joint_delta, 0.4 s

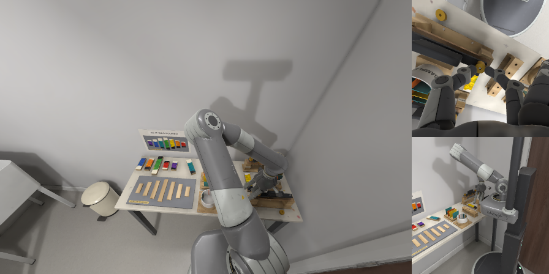R joints -26 55 -71 135 57 63 144, 360 -217 144, 0 0 -100, -19 98 0, 16, tips 0 -20 176, 30 125 157, 0 19 178, -30 124 157. Torso joints 866. Base. Camera 23 146 922, 73 -10 -67, -13 -99 0

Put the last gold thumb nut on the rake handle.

R517450440496418523504524t500487500i500500500m500512499r500500500 B500500500
